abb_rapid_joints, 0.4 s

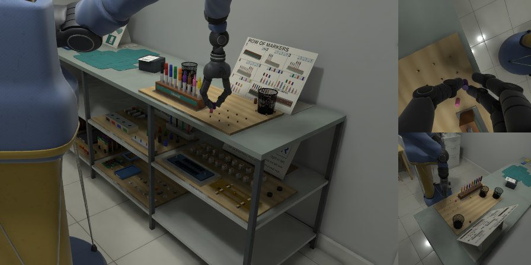R joints 39 134 -71 132 -53 10 -1, 194 -725 899, 0 -1 -100, -15 99 -1, 10, tips 0 -13 177, 15 24 178, -15 14 178. Torso joints 609. Base. Camera -1262 -479 1462, 90 -11 -43, -11 -99 4
MoveAbsJ [39.2,134.2,-70.8,132.3,-52.9,10.2,-1.0], vmax, fine, tool0;
g_MoveTo 9.8;
Set_thumb [0.0,-13.4,176.6];
Set_index [15.2,23.8,177.7];
Set_middle [-15.2,14.2,178.0];
Set_torso [609.4];
Set_base [0.0,0.0,0.0];

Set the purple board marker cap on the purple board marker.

MoveAbsJ [34.9,133.1,-55.2,133.2,-58.6,16.7,-0.9], vmax, fine, tool0;
g_MoveTo 0.0;
Set_thumb [0.0,-7.8,174.6];
Set_index [15.2,23.8,177.6];
Set_middle [-15.2,5.4,175.1];
Set_base [-0.1,0.0,0.0];
